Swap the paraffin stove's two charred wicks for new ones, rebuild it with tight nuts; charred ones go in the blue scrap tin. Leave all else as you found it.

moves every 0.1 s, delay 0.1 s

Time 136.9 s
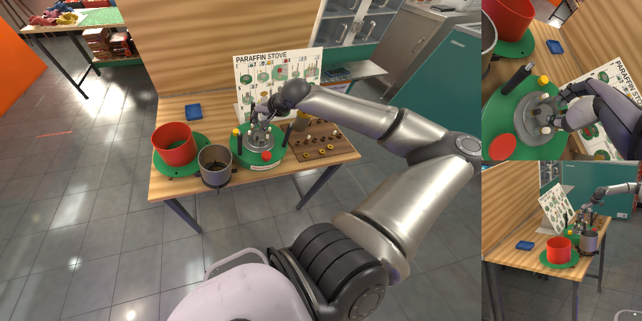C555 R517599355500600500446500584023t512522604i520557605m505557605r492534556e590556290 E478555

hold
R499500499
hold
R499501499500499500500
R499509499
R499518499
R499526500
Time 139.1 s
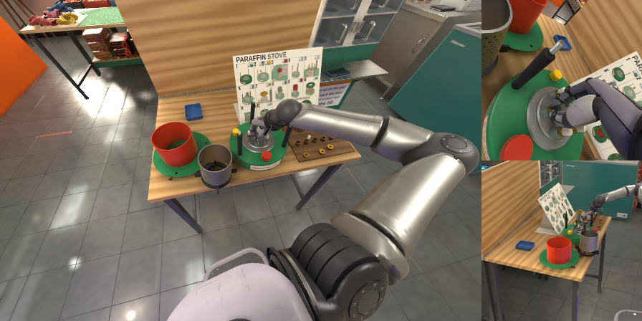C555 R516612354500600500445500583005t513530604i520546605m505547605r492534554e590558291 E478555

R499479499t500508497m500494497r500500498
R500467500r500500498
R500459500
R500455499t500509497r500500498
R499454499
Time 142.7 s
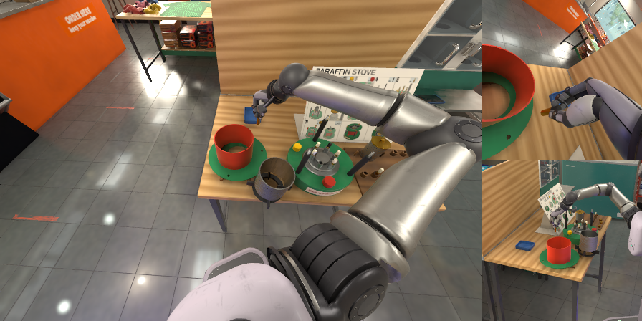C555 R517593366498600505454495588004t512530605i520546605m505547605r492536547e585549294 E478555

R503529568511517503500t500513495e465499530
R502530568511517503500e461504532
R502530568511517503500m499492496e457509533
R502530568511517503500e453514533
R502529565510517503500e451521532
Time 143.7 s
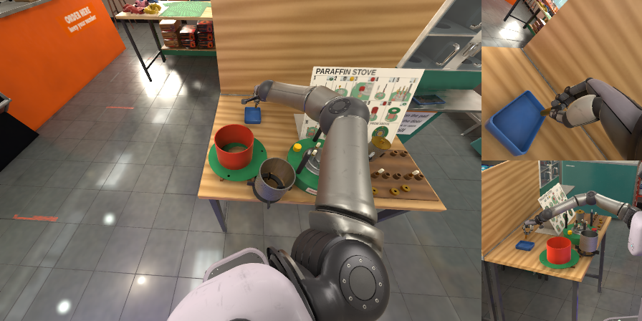C555 R519614414499596528494472596003t512530604i520545605m505547605r492536547e554557316 E478555

Rt500510497m500493497
Rt500508497i499496498m500494497
R499499499501500500500
Ri499497499
hold
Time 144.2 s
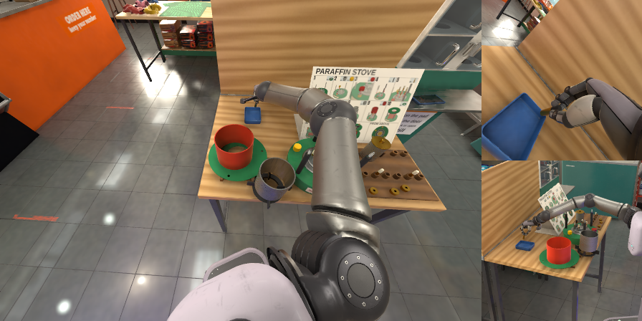C555 R520616418499595531498469595004t512530604i520545605m505547605r492536547e551559317 E478555

hold
R499508500
R498517501
R498526501
R498529500
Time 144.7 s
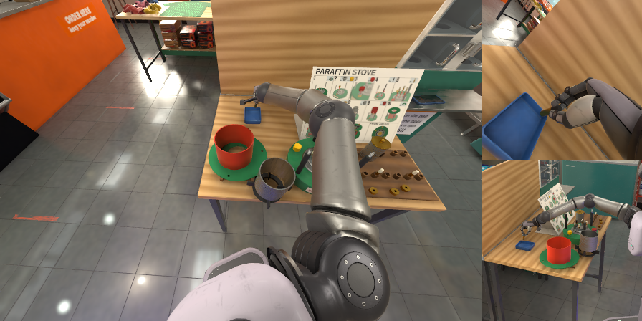C555 R519618418499595531498469595004t512530604i520545605m505547605r492536547e550560317 E478555

R499526499
R499520499t500506498i499497499m500495498
R500512499t500502500i500499500m500498500
Rt500499500i500501500m500501500
R500502499t500498500i500502500m500502500
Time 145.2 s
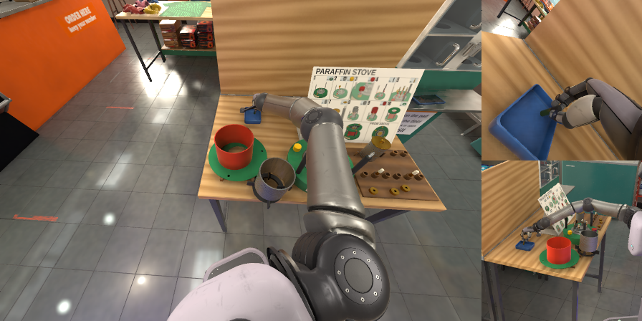C555 R519627419499595531498469595005t512529604i520546605m505547606r492536547e547565318 E478555

Rt500497500i500504500m500503500
Rt500496500i500505500m500504500
R499499499t500494500i500509500m500508499r500499504
Rt501496500r500498505
Rm500504500r500498505
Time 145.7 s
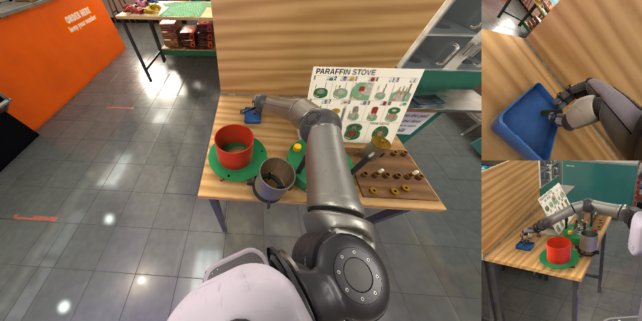C555 R519628419499595531498469595013t512525604i520550605m505551606r492536547e547566318 E478555

Rr500499504
Rr500500503
R500498498
Rr500500501
Rr500500501
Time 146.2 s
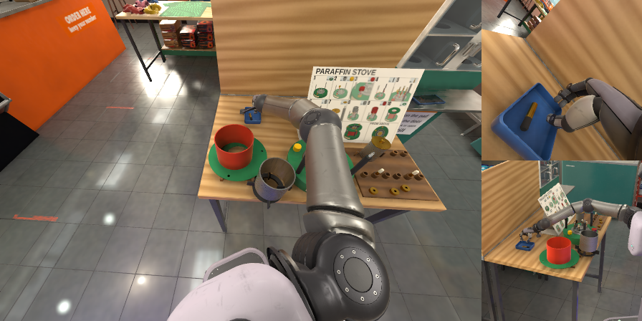C555 R519628419499595531498469595022t513522604i520557605m505557605r492534555e547565318 E478555

hold
hold
hold
hold
R500484498
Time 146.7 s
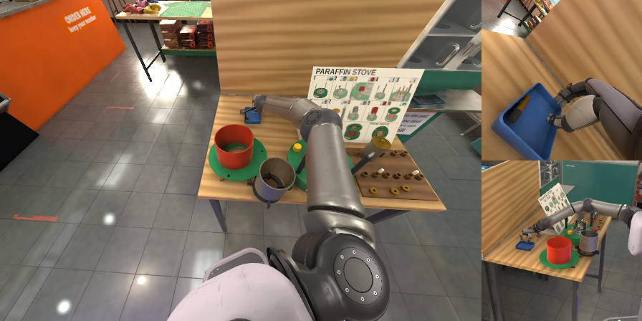C555 R519628419499595531498469595022t513522604i520557605m505557605r492534555e548565318 E478555

R503469495
R513457484498498499500e532472488
R526454471496497499500
R537458458495495499500
R543463450494495499500
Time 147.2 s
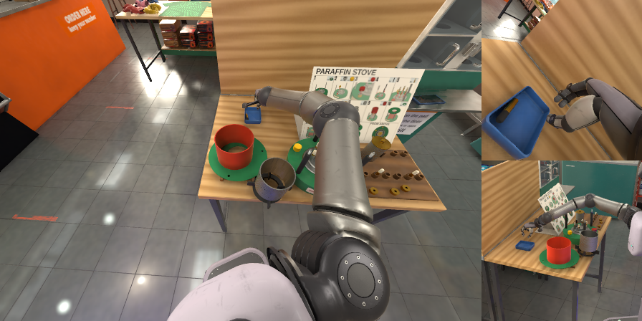C555 R523618415499595530497470595022t513522604i520557605m505557605r492534556e555558316 E478555

R546469445493494499500
R547471444492494499500
R547473443492494499500
R547473443492494499500
R546474443492493499500
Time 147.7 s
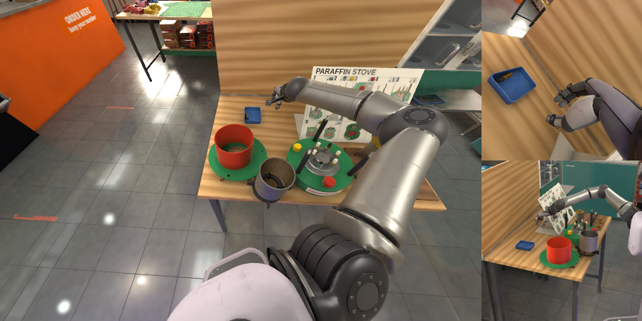C555 R541604395499598522490478597022t513522604i520557605m505557605r492534556e581552299 E478555

R545474444492493499500
R545474444492493499500
R546474445492493499500e522561463
R547474445492493498500e514551467
R549475444492493498500e509540470
